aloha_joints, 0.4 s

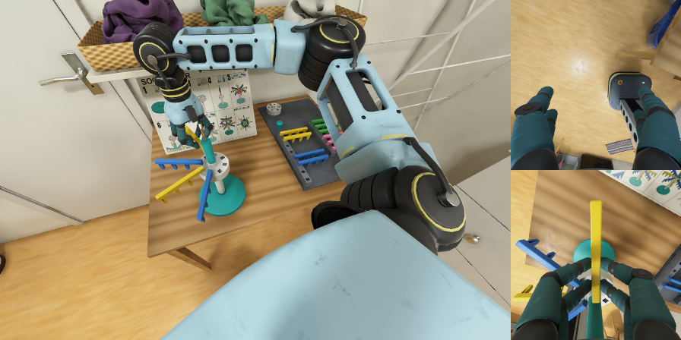R joints 109 34 -100 91 -75 92 -37, 494 -131 230, -1 -2 -100, 6 -100 2, 5, tips 18 -10 129, 19 11 130, -19 11 130, -19 -11 130. L joints 22 103 -11 123 -74 94 -60, 354 379 236, 0 0 -100, 0 -100 0, 112, tips 19 66 131, 19 -66 131, -19 -66 131, -19 66 131. Torso joints 631. Base. Head -38 54. Camera 111 -43 572, 46 -36 -81, -62 -79 0
[0.391, 1.791, -0.189, 2.145, -1.286, 1.633, -1.050, 1.00, 0.019, 0.066, 0.131, 0.019, -0.066, 0.131, -0.019, -0.066, 0.131, -0.019, 0.066, 0.131, 1.896, 0.586, -1.748, 1.589, -1.304, 1.597, -0.652, 0.05, 0.018, -0.010, 0.129, 0.019, 0.011, 0.130, -0.019, 0.011, 0.130, -0.019, -0.011, 0.130, 0.631, 0.000, 0.000, 0.000, -0.663, 0.943]

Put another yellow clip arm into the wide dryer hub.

[0.392, 1.791, -0.190, 2.145, -1.284, 1.633, -1.051, 1.00, 0.019, 0.066, 0.131, 0.019, -0.066, 0.131, -0.019, -0.066, 0.131, -0.019, 0.066, 0.131, 1.885, 0.571, -1.753, 1.589, -1.311, 1.582, -0.662, 0.00, 0.018, 0.011, 0.118, 0.019, -0.022, 0.108, -0.019, -0.023, 0.107, -0.019, 0.024, 0.107, 0.631, 0.000, 0.000, 0.000, -0.662, 0.943]
